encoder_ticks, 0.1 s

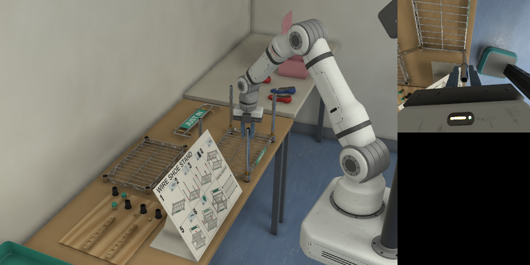R joints 22 36 103 0 41 -131, 560 -203 226, 0 0 -100, -94 -33 0, 24. Torso joints 592. Base. Camera -207 1218 1196, 50 -70 -51, -83 -56 -3
2299,2460,3214,2046,2516,557,24,592,0,0,2048

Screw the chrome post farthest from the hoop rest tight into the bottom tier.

2299,2461,3213,2045,2517,694,0,592,0,0,2048
